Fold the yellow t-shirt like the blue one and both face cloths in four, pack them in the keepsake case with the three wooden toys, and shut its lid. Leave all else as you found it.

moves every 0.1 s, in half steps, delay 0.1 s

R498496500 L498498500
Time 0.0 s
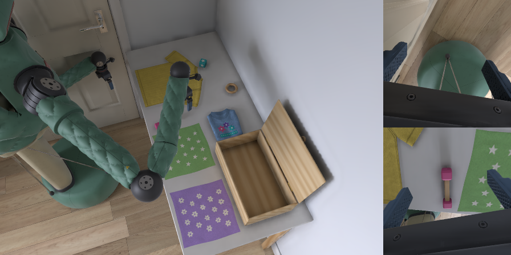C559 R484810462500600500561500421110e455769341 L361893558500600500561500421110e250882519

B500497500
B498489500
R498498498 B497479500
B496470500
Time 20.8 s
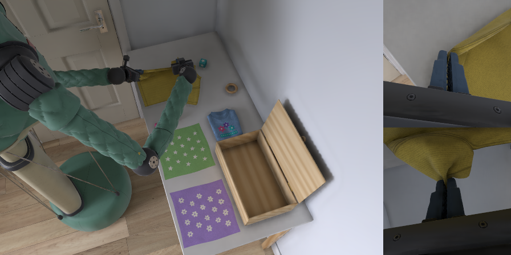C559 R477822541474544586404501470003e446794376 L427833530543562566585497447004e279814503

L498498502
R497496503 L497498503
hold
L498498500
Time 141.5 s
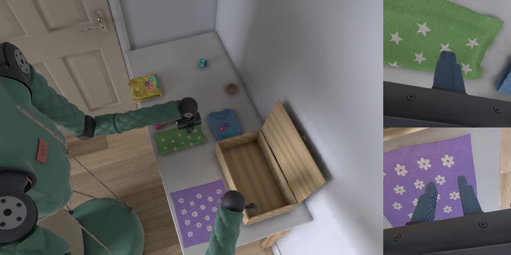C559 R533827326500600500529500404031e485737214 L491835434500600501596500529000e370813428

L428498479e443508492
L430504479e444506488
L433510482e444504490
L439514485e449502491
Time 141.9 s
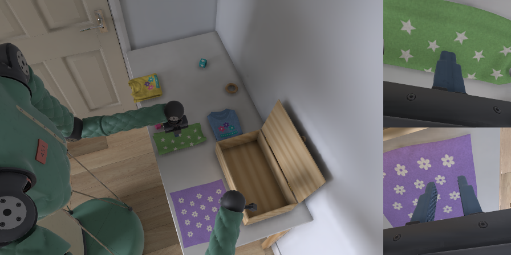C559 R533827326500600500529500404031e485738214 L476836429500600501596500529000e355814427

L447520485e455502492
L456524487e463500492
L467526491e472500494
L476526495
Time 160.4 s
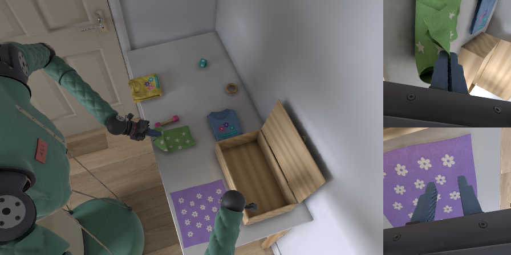C559 R533827326500600500529500404031e485738214 L459825425583556508555417509002e320770501

L502500500500522480500
L502498502500524480500
L502498502499524478500
L500498500499524478500
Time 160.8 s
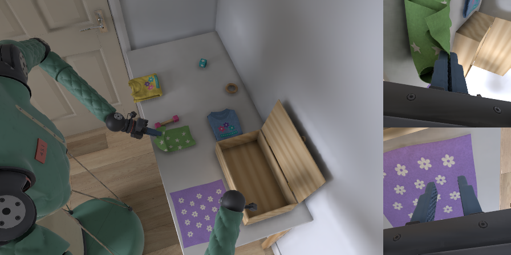C559 R533827326500600500529500404031e485738214 L460825425590542493543410501002e316765503

L500498500501524477500
L500498500501522479500
L502498498500518482500
L502498498499514486500e451548427
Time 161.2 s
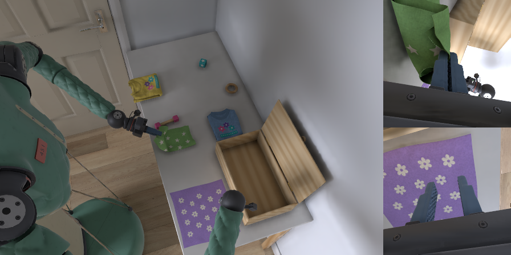C559 R533827327500600500529500404031e485738214 L460826425593528477528404495002e307767499

L503496495499512488500e439566393
L498500500500510492500
L495502503
hold
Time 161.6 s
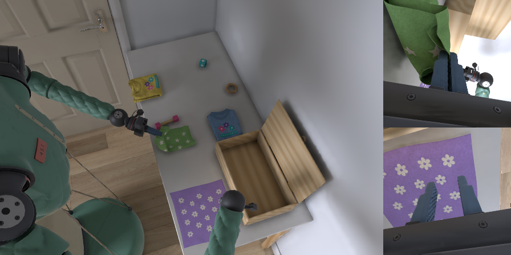C559 R533827326500600500529500404031e485738214 L460826425592521469520402493002e294778479

hold
hold
hold
hold
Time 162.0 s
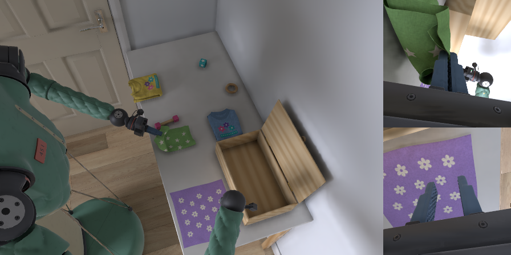C559 R533827327500600500529500404031e485738215 L461826425593521469520402493002e293779477

hold
hold
L498498498
L498498498500502498500
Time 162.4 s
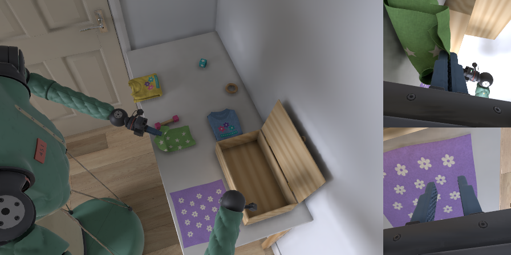C559 R533827326500600500529500404031e485738215 L460826425593521469520402493002e293779477

L498496498
L497496495e510500510
L499494494500502500500e515496519
L499496496e510500508
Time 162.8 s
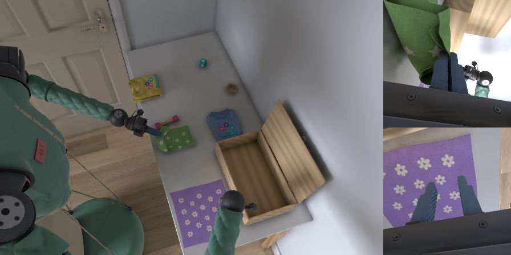C559 R533827326500600500529500404031e485738215 L460825424592521468520402494002e292780475

L497496497500502502500e509502504
L497498497500502502500e507502505
L497498497500504502500e509502504
L497498497501502504500e506504499
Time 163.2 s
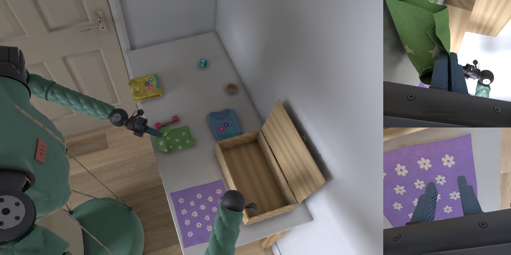C559 R533827326500600500529500404031e485738215 L460825424592522466521402493002e293780476

L497500497501500504500
L498500498501500504500e505506497
L498500500501500504500e509502502
L498500502501500504500e509502502
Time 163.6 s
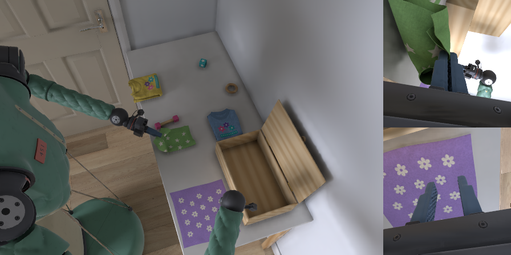C559 R533827326500600500529500404031e485738215 L460825423591525466524403492002e292780475

L498500502501498504500e508504500
L501500504501496504500e508506500
L501500506503496503500e508504500
L500498508503496503500e506504501
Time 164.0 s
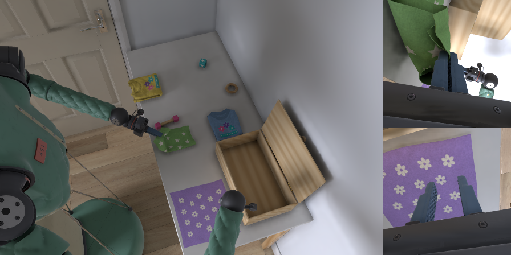C559 R533827326500600500529500404031e485738215 L461826424590528468527404492002e293780475

L500498510503494503500e506504501
L502498510501494504500e508504500
L502498510500494502500e508504500
L502498510502494500500e509504502
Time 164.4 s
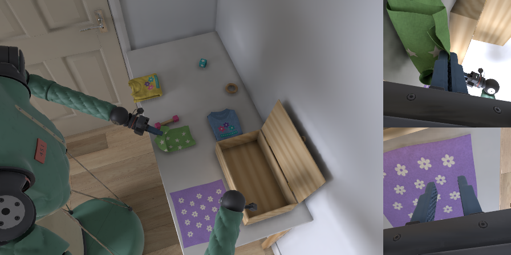C559 R533827326500600500529500404031e485738215 L461826426591531472530405492002e293781475

L502496508502496500500
L500494508502496502500
L499496506e507502503
L499496504500498500500e510500506
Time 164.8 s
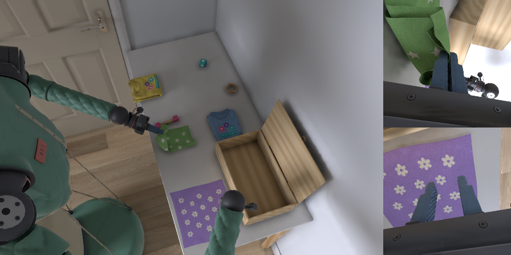C559 R533827326500600500529500404031e485738215 L462826428591532475531405492002e292781474

Le509502504
Le509502502
L500498500
hold
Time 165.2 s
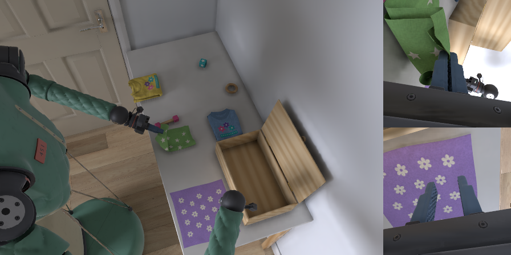C559 R533827326500600500529500404031e485738215 L462826428592532475531405492002e293781475

L498498500
hold
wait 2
L502496500501492512500e511510495
L506494499499486525500
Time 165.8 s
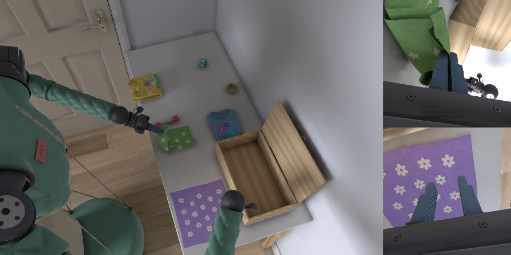C559 R533827326500600500529500404031e485738215 L462826429591533476532406492002e293781475

L508492498500484529500
L506494499500484529500
L506492499498486529500
L508492498498486529500
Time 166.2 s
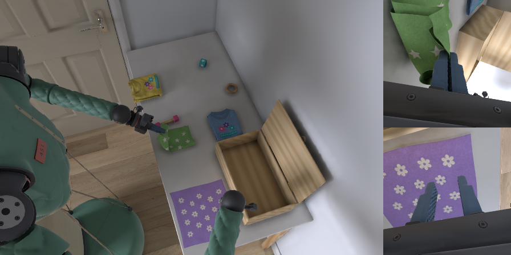C559 R533827326500600500529500404031e485738215 L464825428585551487552414498002e295785471

L506494501500486529500
L506494501500484529500
L506492499499484531500e561532486
L506492501499484531500
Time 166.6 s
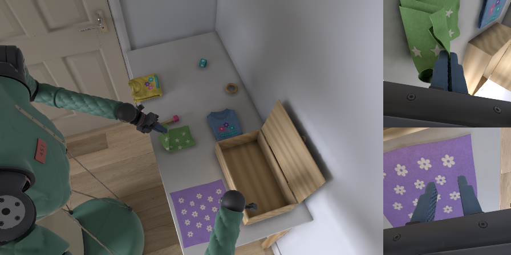C559 R533827326500600500529500404031e485738215 L466824428573569495569428505002e303791467

L506492501501486531500
L506494501501486531500
L506494501498484529500
L506494501498484529500
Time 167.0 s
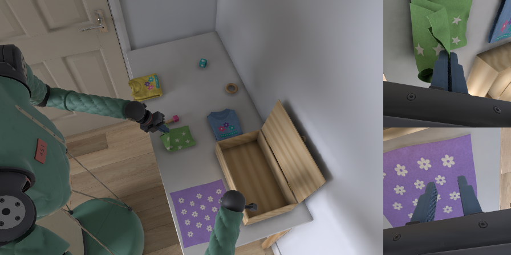C559 R533827326500600500529500404031e485738215 L468823428555583502582445513002e316797464

L506492499499484531500e583526486
L506492501501484531500
L507494503500486529500
L509496502498486529500
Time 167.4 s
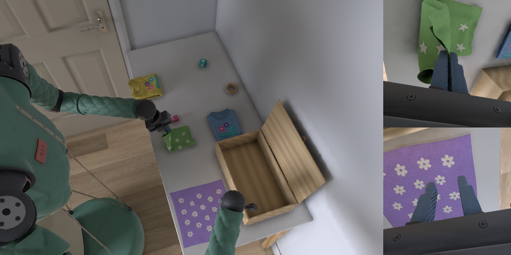C559 R533827326500600500529500404031e485738214 L470822428535593507590464524002e331803460

L517498504497490523500
L527502510498498517500
L531508511495500513500
L529510512495500513500
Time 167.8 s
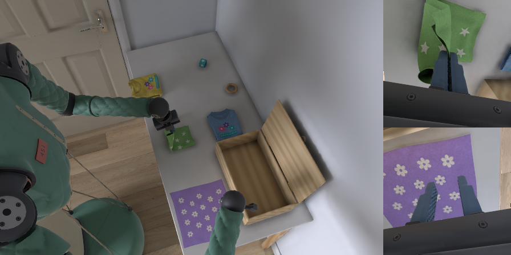C559 R533827326500600500529500404031e485738214 L474822429519598507593479529002e345805456

L527512512495500513500
L527514510497500513500e555498500
L525518509497500513500e553496500
L523516509497500513500
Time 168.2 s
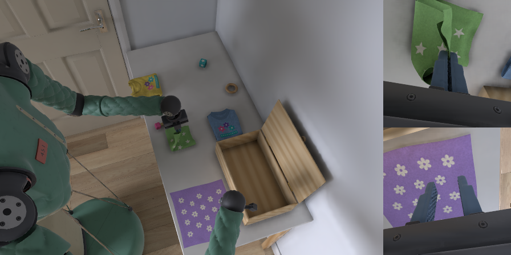C559 R533827326500600500529500404031e485738214 L481826431509600504595490530002e356806456

L512508506
L500502502498500502500
L496498501
hold
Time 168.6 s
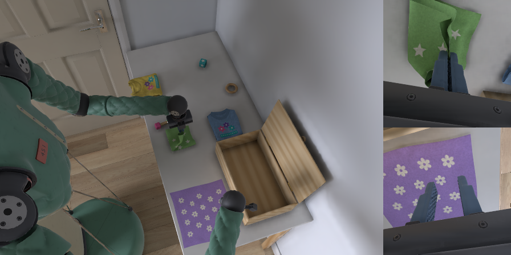C559 R533827326500600500529500404031e485737214 L484828432504600502595495530002e361805455

hold
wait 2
L498498502
hold
hold
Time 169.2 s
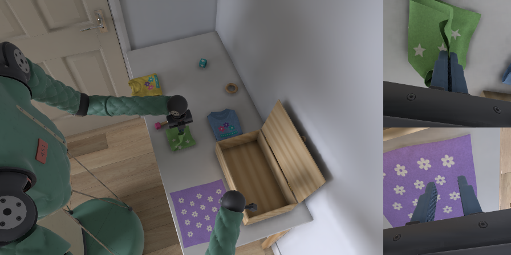C559 R533827326500600500529500404031e485737214 L484828432504600502595495530002e361805455

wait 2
L505508505497500505500
L514520507496500511500
L518526506495500513500
L518528506495500513500
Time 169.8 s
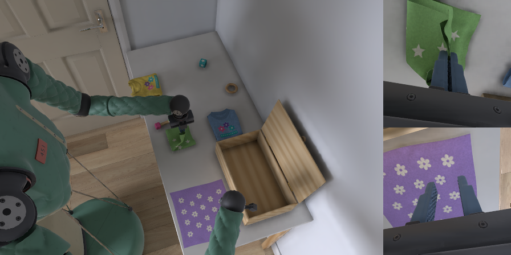C559 R533827326500600500529500404031e485737214 L485830433500600500595500530002e364805455

L514528507497500513500
L512528506497500513500
L509532504495500513500
L509532504495500513500
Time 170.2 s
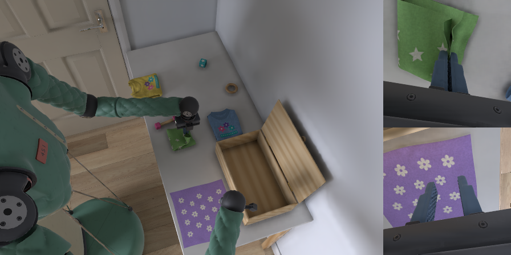C559 R533827326500600500529500404031e485737214 L489837434490599497595511530002e371805453

L505520505
hold
L496498501
hold
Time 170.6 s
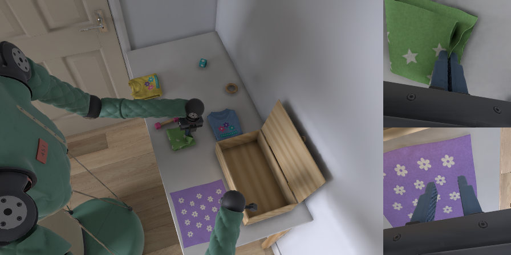C559 R533827326500600500529500404031e485737214 L491842435484599495594517530002e375805452

hold
hold
L507494503504500491519
L515490505506500480529e494498512
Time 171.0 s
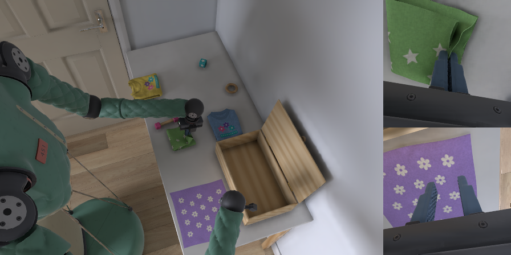C559 R533827326500600500529500404031e485737214 L490842435484599495594517530002e374805452

L512490506507500476500
L508490506507500476513
L507492505507500476500
L505496503507500476510
